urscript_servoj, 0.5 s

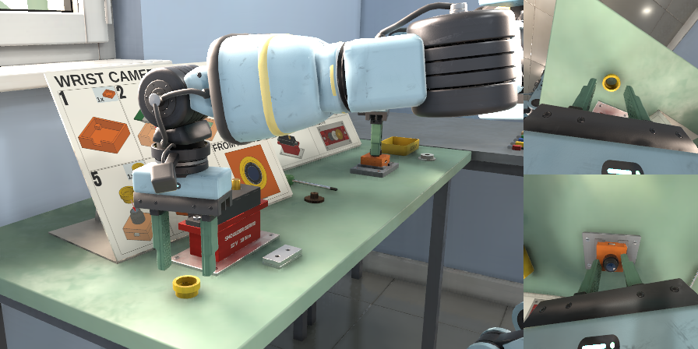R joints 125 9 -94 91 90 -86 -129, 489 28 55, 0 1 -100, -52 86 1, 36. L joints 120 107 -93 87 92 -82 -82, 289 715 45, -1 0 -100, 87 49 -1, 50. Torso joints 273. Base. Camera -238 1078 330, 70 -66 -26, -68 -73 0
servoj([2.1799, 0.1515, -1.6408, 1.5881, 1.5670, -1.4934, -2.2486]) # right
rq_move(171) # right
servoj([2.0877, 1.8709, -1.6174, 1.5106, 1.6046, -1.4384, -1.4268]) # left
rq_move(138) # left
set_torso([0.273])
set_base([0.000, 0.000, 0.0000])

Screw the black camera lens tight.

servoj([2.1869, 0.1569, -1.6479, 1.5954, 1.5711, -1.4821, -2.6471]) # right
rq_move(185) # right
servoj([2.0886, 1.8720, -1.6153, 1.5116, 1.6043, -1.4403, -1.4266]) # left
